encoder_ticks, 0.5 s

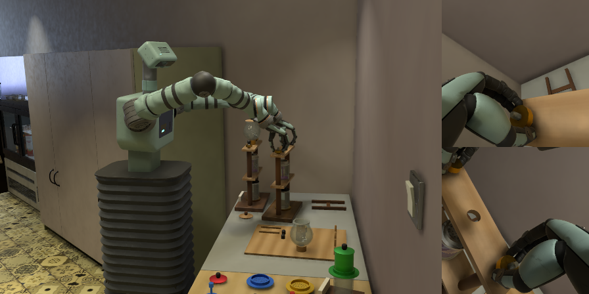R joints 114 39 -110 88 92 -51 84, 582 -40 304, 0 0 -100, 98 21 0, 23, tips 19 20 105, 17 55 106, 3 56 105. L joints 89 40 -74 81 89 -106 123, 608 126 298, 0 0 -100, -88 -48 0, 31, tips 13 -17 104, 18 -61 105, 4 -60 105. Torso joints 299. Base. Camera 736 -1928 697, -20 96 -20, 98 20 -3
3344,2497,797,3047,3099,1463,3006,23,19,20,105,17,55,106,3,56,105,3056,2504,1210,2974,3055,842,3446,31,13,-17,104,18,-61,105,4,-60,105,299,0,0,2048

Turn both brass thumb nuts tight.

3256,2550,896,3018,3197,1547,2571,34,12,14,104,17,62,105,3,61,105,3059,2505,1211,2974,3060,839,3445,34,13,-17,104,18,-62,105,3,-63,105,299,0,0,2048
